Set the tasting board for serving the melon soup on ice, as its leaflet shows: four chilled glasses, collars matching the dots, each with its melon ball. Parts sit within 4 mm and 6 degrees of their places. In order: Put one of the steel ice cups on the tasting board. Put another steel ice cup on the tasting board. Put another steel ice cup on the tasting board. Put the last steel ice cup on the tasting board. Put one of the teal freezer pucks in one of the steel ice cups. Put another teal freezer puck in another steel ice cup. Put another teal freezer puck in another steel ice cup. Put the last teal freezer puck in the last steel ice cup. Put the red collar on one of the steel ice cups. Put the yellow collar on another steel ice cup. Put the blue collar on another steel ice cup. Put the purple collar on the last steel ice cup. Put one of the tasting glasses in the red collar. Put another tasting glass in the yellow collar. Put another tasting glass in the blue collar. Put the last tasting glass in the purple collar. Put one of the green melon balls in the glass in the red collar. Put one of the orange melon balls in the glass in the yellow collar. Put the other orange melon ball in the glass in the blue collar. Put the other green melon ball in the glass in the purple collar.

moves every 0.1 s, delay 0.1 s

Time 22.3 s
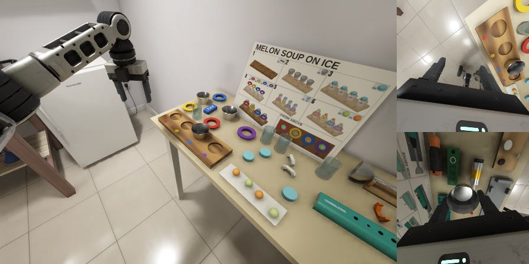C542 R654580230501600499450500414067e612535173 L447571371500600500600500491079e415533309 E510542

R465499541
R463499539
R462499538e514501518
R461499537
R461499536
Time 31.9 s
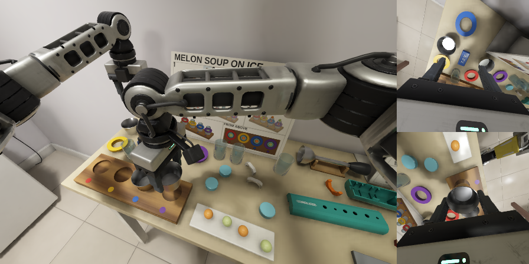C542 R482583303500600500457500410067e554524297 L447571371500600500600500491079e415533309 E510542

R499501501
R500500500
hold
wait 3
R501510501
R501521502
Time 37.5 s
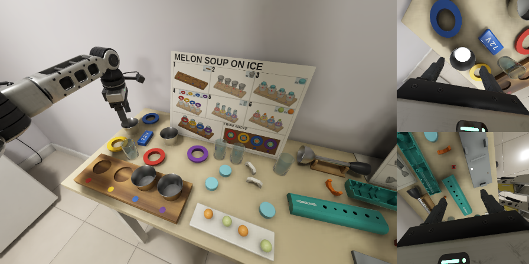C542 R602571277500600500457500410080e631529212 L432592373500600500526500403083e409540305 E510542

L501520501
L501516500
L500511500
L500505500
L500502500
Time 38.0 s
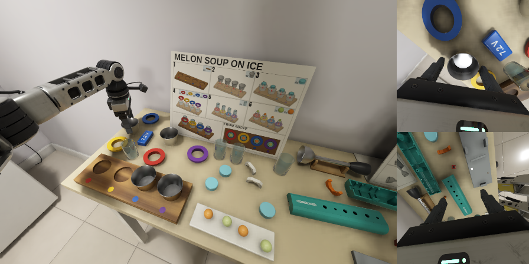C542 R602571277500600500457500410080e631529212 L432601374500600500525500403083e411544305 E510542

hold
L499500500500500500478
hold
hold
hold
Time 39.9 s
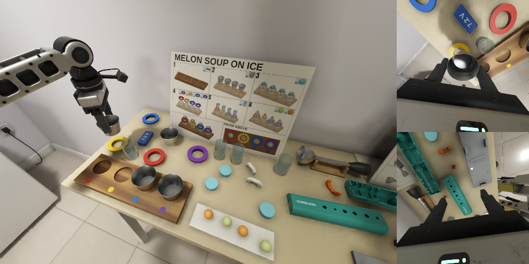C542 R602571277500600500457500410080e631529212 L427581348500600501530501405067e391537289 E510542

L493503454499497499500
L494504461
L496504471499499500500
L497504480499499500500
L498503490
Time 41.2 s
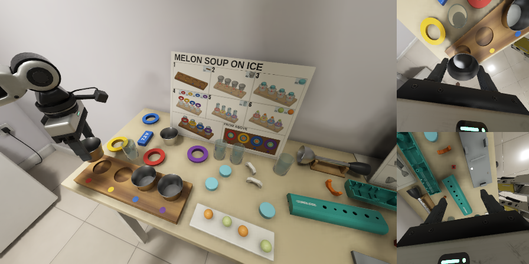C542 R602571277500600500457500410080e631529212 L424584325500600500533500406067e378534269 E510542

L500526501
L500524501
L500519500
L500514500
L500511500
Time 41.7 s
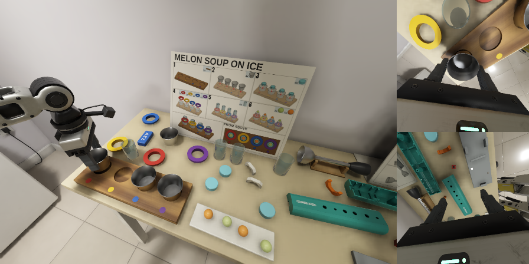C542 R602571277500600500457500410080e631529212 L424595325500600500533500406067e378536269 E510542

L500509500
hold
hold
L500500500
hold
L500500500500500500512
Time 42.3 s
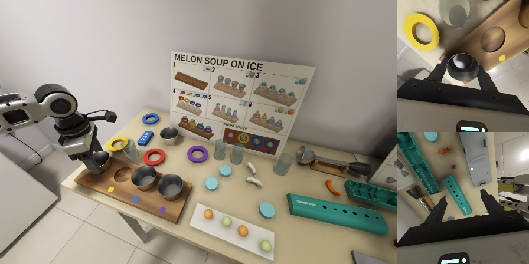C542 R602571277500600500457500410080e631529212 L424598325500600500533500406067e379536270 E510542

hold
hold
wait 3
L501487501
L504476503500499500500
L517475511500498500500
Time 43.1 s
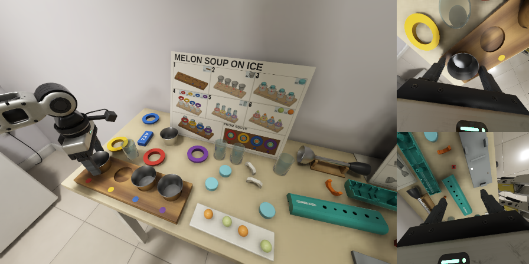C542 R602571277500600500457500410080e631529212 L424596326500600500533500406079e379536270 E510542

L532481521500497500500
L541489528499496500500e526509543
L544497530499495500504e531507544
L546500530500495500500
L546501530501496500500
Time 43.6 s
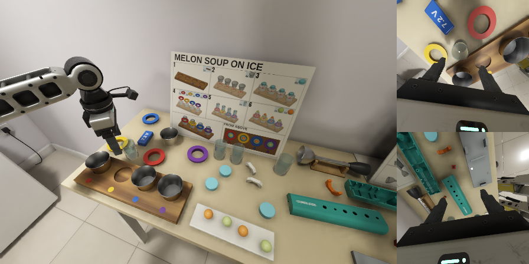C542 R602571277500600500457500410080e631529212 L441588337500600499540499408082e389539287 E510542

L546500530501496500500
L545500529501495500500
L541502527501496500500
L534504523500497500500
L525505517500497500500
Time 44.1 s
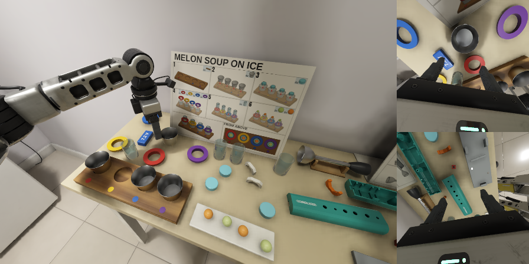C542 R602571277500600500457500410080e631529212 L465588353500600500547500412083e412542306 E510542

L516505512
L508503506
L502501502
hold
hold
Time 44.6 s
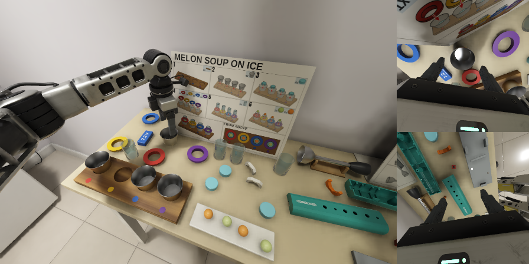C542 R602571277500600500457500410080e631529212 L473590359500600500549500413083e421543310 E510542

hold
L500509500
L500519500
L500522501
L500521501
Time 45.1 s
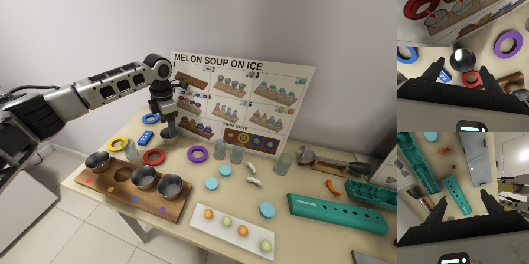C542 R602571277500600500457500410080e631529212 L473594359500600500549500413083e421544310 E510542

L500516500501500499500
L500512499
hold
L500502500
L500500500500500500478
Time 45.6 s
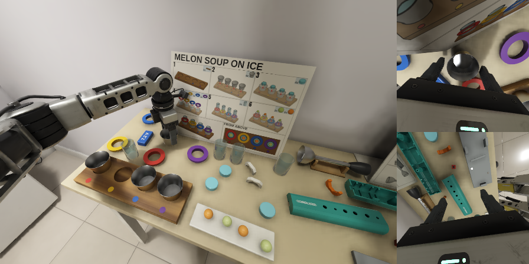C542 R602571277500600500457500410080e631529212 L473601359501600500549500413083e421548309 E510542

L500500500
hold
hold
L500500500500500500492
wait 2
L500488500
L499474499e498486503
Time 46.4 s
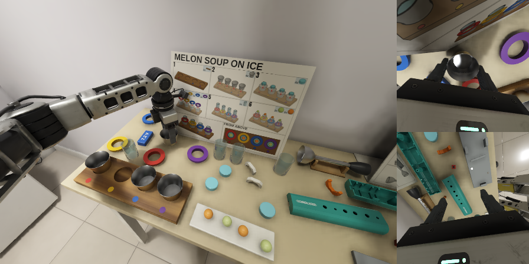C542 R602571277500600500457500410080e631529212 L473601359501600500549500413067e421547309 E510542

L496462495
L491458487
L481467475
L473479465
L469490459
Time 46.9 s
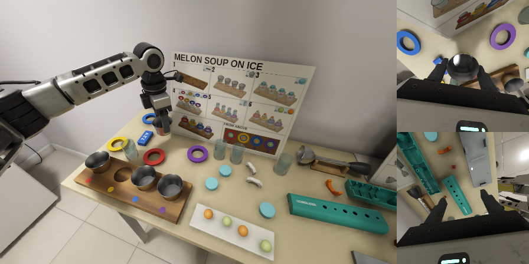C542 R601571277500600500457500410080e630529212 L469584353501600501549500413067e413541307 E510542

L468497457
L468500457
L469501458e465493467
L472502462
L476504467
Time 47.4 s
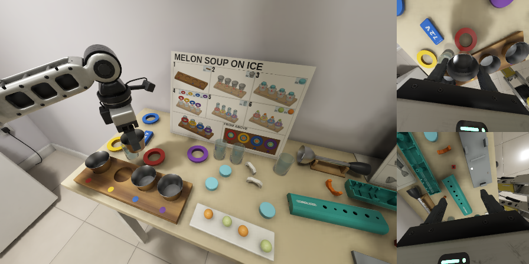C542 R602571277500600500457500410080e631529212 L450581328501600501549501413067e389538287 E510542

L483505476
L488504484
L494502492
hold
hold
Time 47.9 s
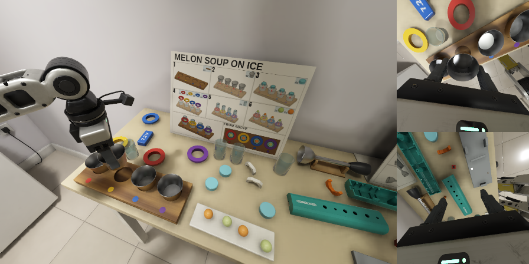C542 R602571277500600500457500410080e631529212 L443583318501600500549500413067e383537279 E510542

hold
hold
L500500500
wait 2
L500511500
L500521500
L499525500500500501500
L499523500
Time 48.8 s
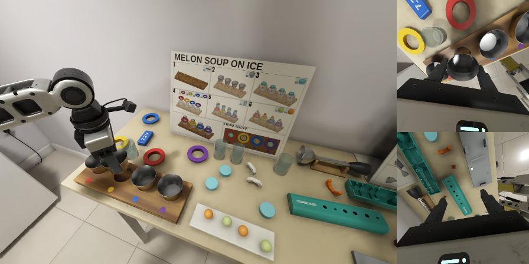C542 R602571277500600500457500410080e631529212 L443590318500600500549500413067e383539278 E510542

L500519500
L500514500
L500511500
L501508500
L500505500
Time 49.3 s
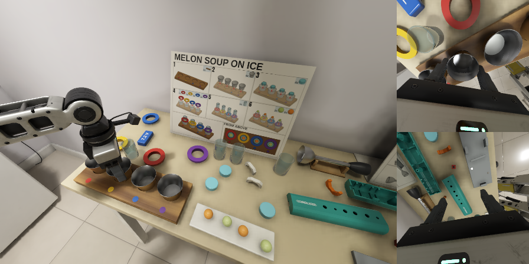C542 R602571277500600500457500410080e631529212 L443598318500600500549500413067e383541278 E510542

hold
hold
L500500500499499500512
hold
hold
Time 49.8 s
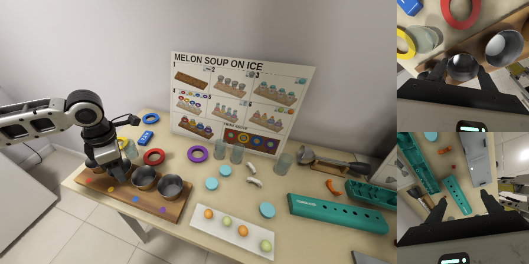C542 R602571277500600500457500410080e631529212 L443598318500600500550499413079e383541278 E510542

hold
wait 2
L501488500
L504477500
L518475501500499500500
L533479502500498500500
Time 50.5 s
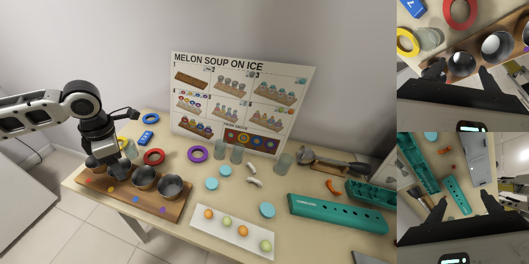C542 R602571277500600500457500410080e631529212 L447591319500600500551500414079e385540281 E510542

L545487503500497500500e530505537
L550496504500497500475
L552500504500497500500
L552501503500497500500
L552500503500497500500
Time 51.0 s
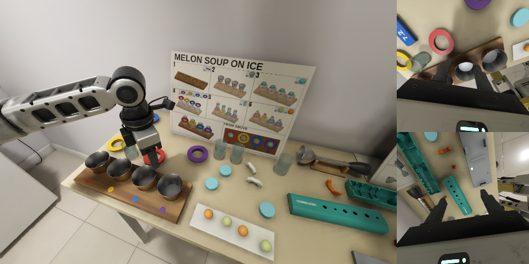C542 R602571277500600500457500410080e631529212 L474588321500600500555500417054e405545301 E510542

L552500503500497500500
L553500504500497500500
L552500504500496500500
L552500503501496499500e549497514
L551501503501497499500
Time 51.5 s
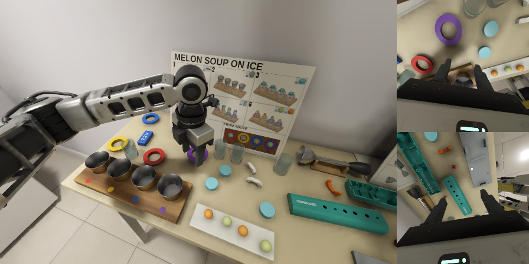C542 R602571277500600500457500410080e631529212 L503588323499600499561500421054e433546313 E510542

L545500503500498499500
L538500502500498499500
L529500502
L520500502501499500500
L510500501500499500500
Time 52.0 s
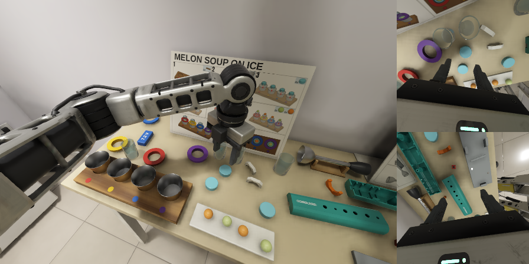C542 R602571277500600500457500410080e631529212 L521588324499600500564500423054e451545314 E510542

hold
hold
hold
hold
L500516500
L501531500
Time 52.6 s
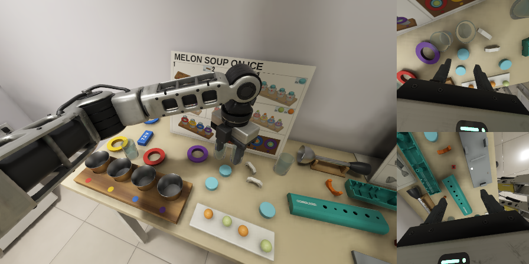C542 R602571277500600500457500410080e631529212 L522588324500600500564500423054e452546314 E510542

L501536500
L501533499501500499500
L500525499
L499514500
L500506501
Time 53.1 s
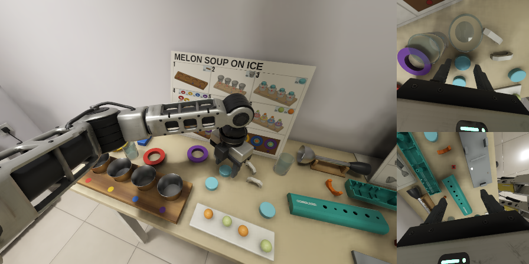C542 R602571277500600500457500410080e631529212 L523604323501600500564500423054e451553312 E510542

L500502500
hold
L500500500500500500480
L500500500
hold
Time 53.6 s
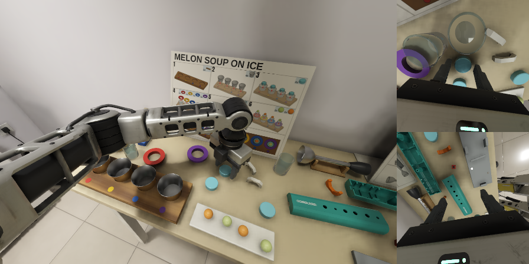C542 R602571277500600500457500410080e631529212 L523606324501600500564500423036e451554312 E510542

hold
hold
L500500500500500500496
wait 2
L500487500
L499474500
L492463500e494480506
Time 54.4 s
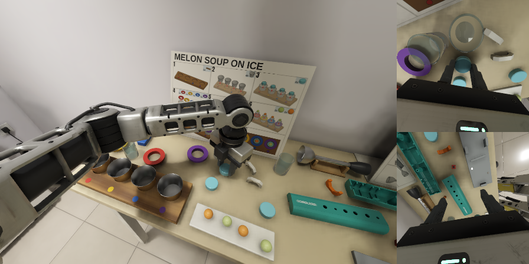C542 R602571277500600500457500410080e631529212 L523602324501600500564500423036e451553312 E510542

L483458500
L469466501499499500500
L456480501e457487500
L448491501500499501500e451484497
L446497501500498501500e448490491
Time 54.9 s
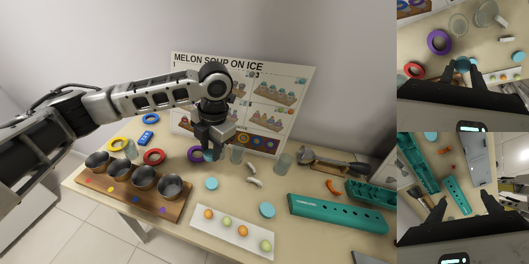C542 R602571277500600500457500410080e631529212 L504585324501600501565500424036e433542313 E510542

L446500501
L446501501499499500500
L447500501500499500500
L447500501500498501500
L446500501
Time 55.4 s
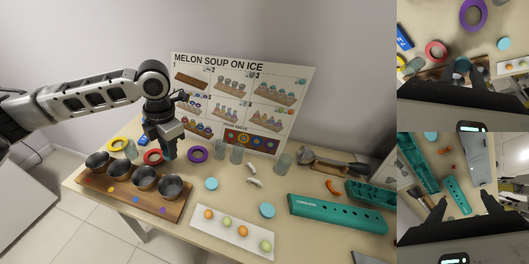C542 R602571277500600500457500410080e631529212 L474586324501600501567500426036e406541302 E510542

L446501501499499500500
L446501501499499500500
L447500501500498500500
L447500501
L448500502500499501500
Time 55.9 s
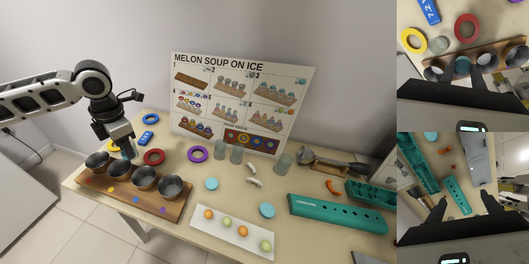C542 R602571277500600500457500410080e631529212 L447586325501600500569499428036e389539287 E510542

L453500501500499501500
L460500501
L470500501500499500500
L479500501
L490500500
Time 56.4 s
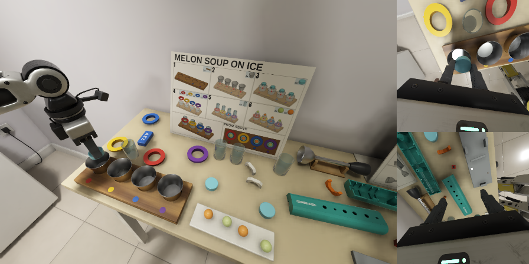C542 R602571277500600500457500410080e631529212 L425586325501600500570499429036e378534270 E510542

L497500500
hold
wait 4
L500509500
L500517500
L500517501
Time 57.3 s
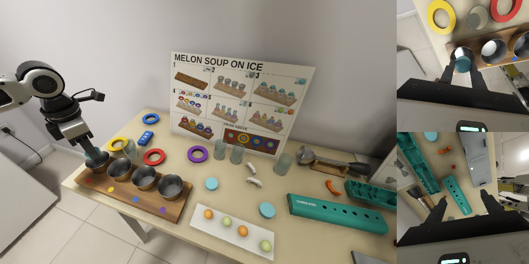C542 R602571277500600500457500410080e631529212 L424589325501600500570499429036e378534269 E510542

L500513501
L500508500
L500504500500499500510
hold
hold
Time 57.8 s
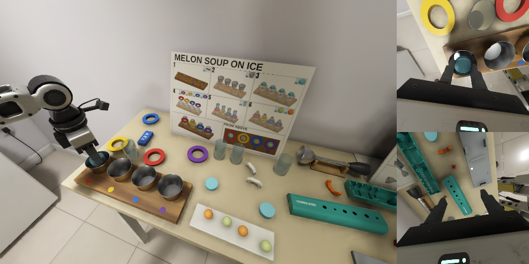C542 R602571277500600500457500410080e631529212 L424594325501600500571499429046e378535269 E510542

hold
hold
hold
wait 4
L501500500
L502500500500500500466
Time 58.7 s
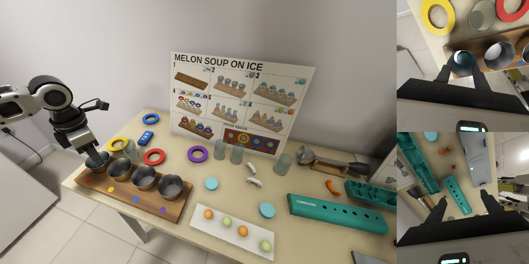C542 R602571277500600500457500410080e631529212 L424594325501600500571499429046e378535269 E510542

hold
hold
hold
L500501500
L500506500
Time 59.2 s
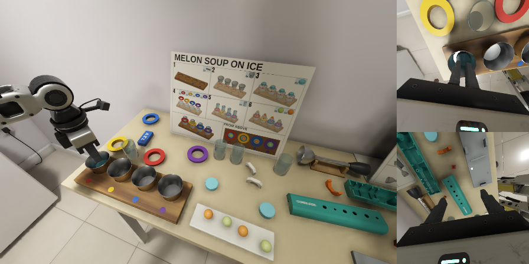C542 R602571277500600500457500410080e631529212 L424594325501600500571499429012e378535270 E510542

L500511500
L500514500
L500514500
L500510500
L501507500
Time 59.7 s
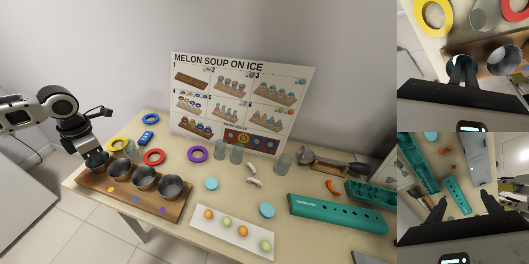C542 R602571277500600500457500410080e631529212 L424600325501600500571499429012e379536270 E510542

hold
L500501500
L499501500
L498501500
L497501500
L497501500
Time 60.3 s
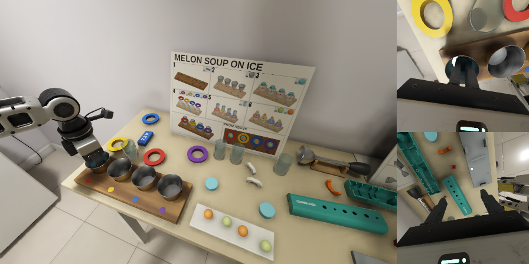C542 R602571277500600500457500410080e631529212 L424601325501600500571499429012e379537270 E510542

hold
hold
L499497500
L499493500
L499490500
L500488500
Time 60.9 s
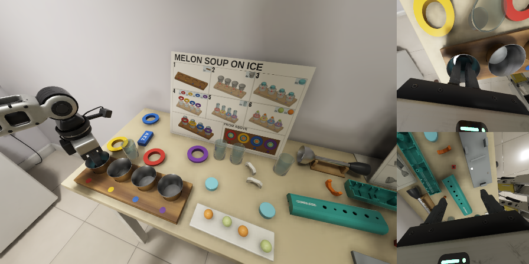C542 R602571277500600500457500410080e631529212 L424599325501600500571499429012e379536269 E510542

L500487500
L500488500500500500534
L500493500
hold
hold
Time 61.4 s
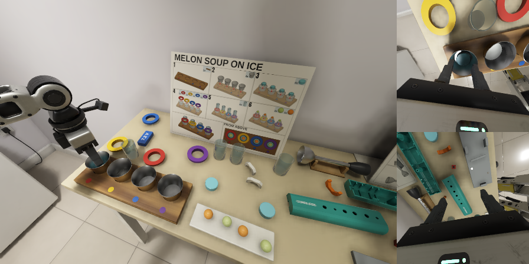C542 R602571277500600500457500410080e631529212 L423594325501600500571499429046e378535269 E510542

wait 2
L505490499
L511482498500498500500
L526485497501494500500
L540493494500491500500
L547498493500489500500e516507529
